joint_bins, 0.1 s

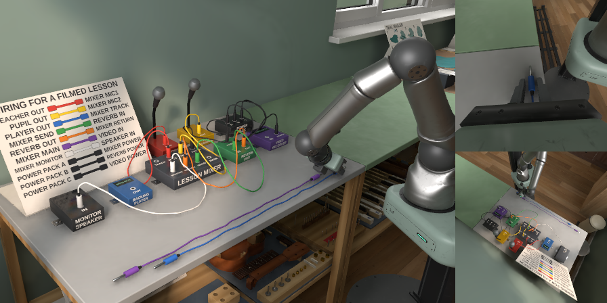R joints -25 35 -48 129 -13 62 -41, 256 -178 15, -69 -33 -64, -43 90 0, 23. Torso joints 330. Base. Camera 994 938 687, -28 -86 -43, -95 30 3

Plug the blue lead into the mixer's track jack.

128 128 128 128 128 128 128 1 128 128 128 128
